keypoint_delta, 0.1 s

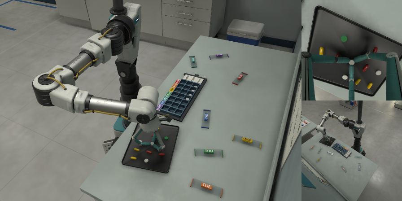R -54 911 685, 0 100 0, -38 0 -92, 13, tips 0 -13 166, 12 6 167, -11 6 167. Base. Camera 1744, -5 68 74, 100 7 0

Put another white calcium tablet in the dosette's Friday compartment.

R500493500495501488505501513t500501500i498499499m502499499 B500500500
